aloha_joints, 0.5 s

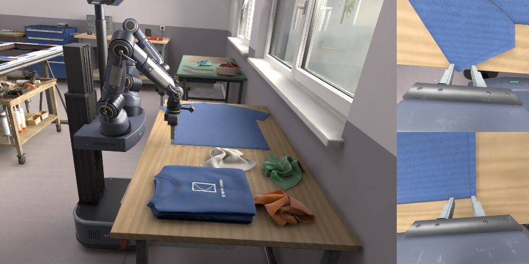R joints 7 18 13 121 -33 48 29, 369 -214 837, 0 0 -100, 0 -100 0, 40. L joints -24 -3 -33 141 -32 43 15, 251 267 836, 0 0 -100, 1 -100 0, 40. Torso joints 422. Base. Camera 475 -1457 1421, 1 91 -41, 100 1 7
[-0.414, -0.053, -0.570, 2.459, -0.560, 0.750, 0.268, 0.36, 0.128, 0.315, 0.220, 2.117, -0.584, 0.833, 0.505, 0.36, 0.422, 0.000, 0.000, 0.000]

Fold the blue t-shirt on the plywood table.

[-0.385, 0.030, -0.597, 2.472, -0.554, 0.644, 0.242, 0.36, 0.131, 0.356, 0.196, 2.133, -0.624, 0.776, 0.529, 0.36, 0.422, 0.000, 0.000, 0.000]
